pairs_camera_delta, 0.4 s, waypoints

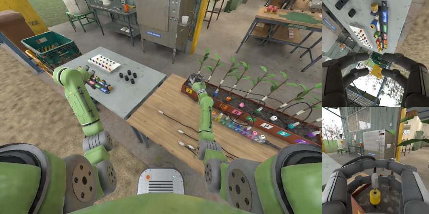R 257 -240 828, -13 -85 51, 99 -12 6, 0, tips 18 -6 129, 18 5 131, -18 10 127, -18 -12 130. L -469 -190 671, -35 -27 90, -66 75 -3, 24, tips 18 20 131, 18 -20 131, -18 -20 130, -18 21 130. Base. Head 0 55. Camera 1520, 0 -57 -82

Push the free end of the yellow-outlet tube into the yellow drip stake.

R: position x=+0 y=+10 z=+12 rotation rx=+0.1 ry=+0.0 rz=+0.0 thumb thumb_x=+1 thumb_y=+23 thumb_z=-20 index index_x=+0 index_y=-35 index_z=-37 middle middle_x=+0 middle_y=-34 middle_z=-29 ring ring_x=+0 ring_y=+36 ring_z=-32 | L: position x=+0 y=+0 z=+0 rotation rx=+0.3 ry=+0.0 rz=+0.1 grip=-1 index index_x=+0 index_y=+0 index_z=+0 middle middle_x=+0 middle_y=+0 middle_z=+0 ring ring_x=+0 ring_y=+0 ring_z=+0 | base forward=+0 left=+0 turn_left=+0.0
